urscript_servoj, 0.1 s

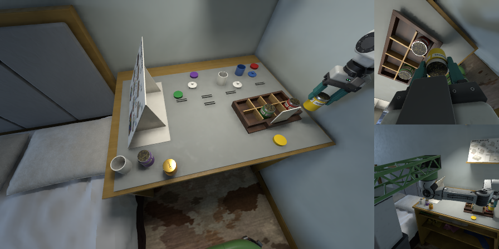R joints 81 83 -90 85 84 -90 44, 755 -438 160, -1 2 -100, -66 -75 -1, 53. Torso joints 437. Base. Head -12 58. Camera 510 180 543, 52 -11 -85, -21 -98 0
servoj([1.4201, 1.4541, -1.5729, 1.4770, 1.4699, -1.5635, 0.7741])
rq_move(113)
set_torso([0.437])
set_base([0.000, 0.000, 0.0000])
set_head([-0.2079, 1.0118])

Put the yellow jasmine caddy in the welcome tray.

servoj([1.3517, 1.4676, -1.5702, 1.5076, 1.4757, -1.5669, 0.8725])
rq_move(145)
set_torso([0.433])
